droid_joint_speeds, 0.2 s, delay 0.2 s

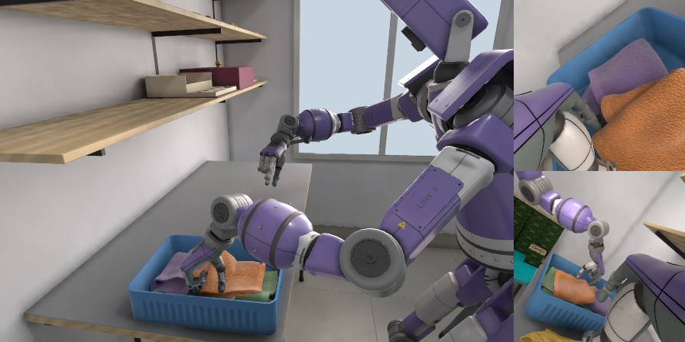R joints 75 56 -57 95 120 -52 -62, 502 -129 211, 9 40 -91, 20 89 41, 27, tips 15 18 124, 15 77 126, 7 43 75, -10 40 66. L joints 62 30 -37 81 30 -74 31, 590 215 69, -15 -2 -99, -99 -7 15, 28, tips 15 -17 124, 15 -77 125, 6 -43 74, -10 -40 66. Torso joints 454. Base. Camera 317 816 569, 22 -92 -32, -97 -23 -3

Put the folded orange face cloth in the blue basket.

[0.00, 0.00, 0.00, 0.01, 0.00, 0.00, 0.00, 0.71, 0.000, 0.000, 0.000, 0.000, 0.000, 0.000, 0.000, 0.000, 0.000, 0.000, 0.000, 0.000, -0.03, 0.03, 0.01, 0.07, 0.00, -0.02, 0.02, 1.00, 0.001, -0.029, -0.006, 0.001, 0.027, -0.006, 0.000, 0.000, -0.008, 0.000, 0.000, -0.007, 0.000, 0.000, 0.000, 0.00]
